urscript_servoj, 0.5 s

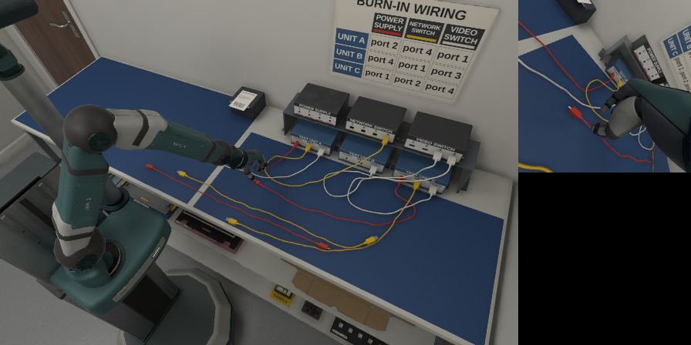R joints -67 26 116 -1 -19, 266 505 938, 20 -3 -98, 13 99 0, 15, tips 15 26 124, 15 68 125, 6 43 74. Torso joints 632. Base. Camera 690 -41 1819, -38 49 -78, 86 50 -10
servoj([-1.1766, 0.4555, 2.0294, -0.0142, -0.3279])
rq_move(215)
set_thumb([0.015, 0.026, 0.124])
set_index([0.015, 0.068, 0.125])
set_middle([0.006, 0.043, 0.074])
set_torso([0.632])
set_base([0.000, 0.000, 0.0000])

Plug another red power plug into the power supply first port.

servoj([-1.2148, 0.4984, 2.0269, -0.0538, -0.3316])
rq_move(214)
set_thumb([0.015, 0.025, 0.124])
set_middle([0.006, 0.044, 0.074])
set_base([0.000, 0.000, 0.0001])
